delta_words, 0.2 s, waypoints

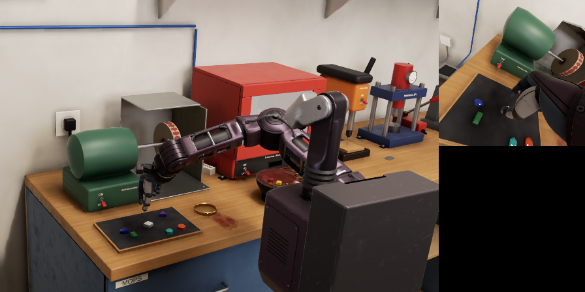R -152 646 1347, -16 98 -7, -40 0 92, 13, tips 13 21 105, 13 57 105, 5 36 63, -8 34 56, -18 33 50. Base. Camera 733, 3 33 94, 100 -8 0

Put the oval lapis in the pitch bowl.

R left 32 down 23 near 16 tipnear 1 ccw 3 tipleft 1 close 1t500500500i500500500m500500500r500500500l500500500 B500500500
